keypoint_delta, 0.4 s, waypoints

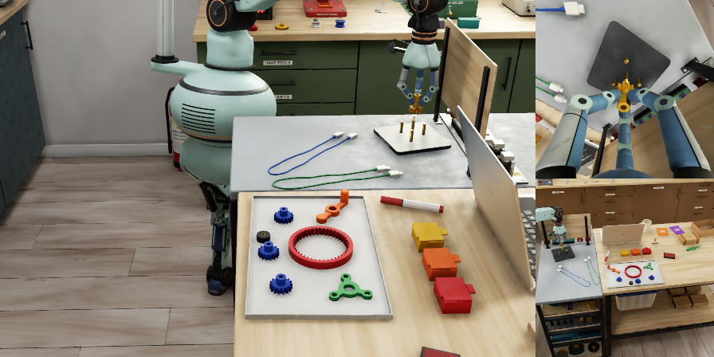R 380 622 1551, 0 100 -2, 96 0 27, 11, tips 0 -14 146, 11 6 146, -12 6 146. Base. Camera 1621, 0 48 88, 100 0 0

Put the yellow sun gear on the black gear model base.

R498518511511500493489500487t500511495i486491491m516493491 B500500500
